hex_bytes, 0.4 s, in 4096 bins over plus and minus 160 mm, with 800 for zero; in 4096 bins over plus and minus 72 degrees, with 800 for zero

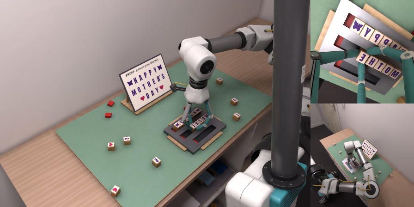R 140 738 705, 1 100 1, 72 -1 69, 20, tips 0 -14 197, 16 7 199, -16 7 199. Base. Camera 780, 0 66 75, 100 0 0

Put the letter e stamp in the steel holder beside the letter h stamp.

802810809800800800F89800800800800800800800800800800800800
